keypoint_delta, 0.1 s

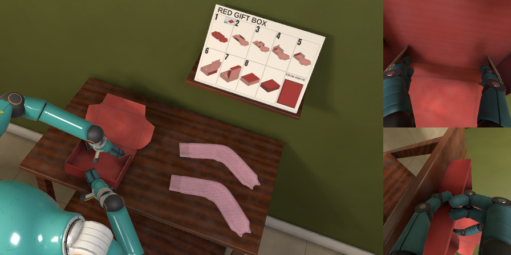R -229 1414 931, -50 47 73, -25 -88 39, 0, tips 0 0 146, 12 11 108, -12 11 108. L -186 1426 1085, 11 92 37, -97 3 23, 126, tips 0 75 146, 12 -74 146, -12 -74 147. Base. Camera 1455, 10 74 66, 99 -13 0

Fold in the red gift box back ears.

R500500500500500501500500501t500500499i500501500m500500500 L498501494499500499499500499t500500500i500500500m500501500 B500500500
